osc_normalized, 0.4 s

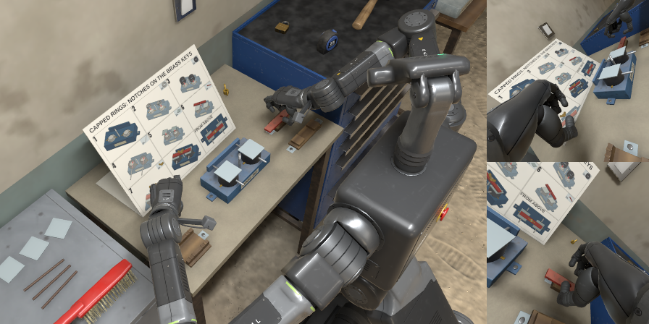R 448 -206 80, 21 -1 -98, 98 1 21, 18, tips 17 24 106, 17 70 108, 6 43 75, -10 40 66, -22 39 59. L 450 225 121, 27 -31 -91, -62 67 -41, 9, tips 17 -30 106, 18 -64 108, 6 -44 74, -10 -40 66, -21 -39 59. Base. Camera -118 660 1157, 39 -48 -78, -77 -63 0

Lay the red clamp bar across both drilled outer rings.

[0.021, -0.254, -0.082, -0.012, -0.094, 0.007, 0.68, 0.001, -0.004, 0.001, 0.004, -0.022, -0.002, 0.000, 0.000, 0.000, 0.000, 0.000, 0.000, 0.000, 0.000, 0.000, -0.001, -0.002, 0.001, 0.000, 0.000, 0.000, 0.81, 0.000, 0.000, 0.000, 0.000, 0.000, 0.000, 0.000, 0.000, 0.000, 0.000, 0.000, 0.000, 0.000, 0.000, 0.000, 0.000, 0.000, 0.000]
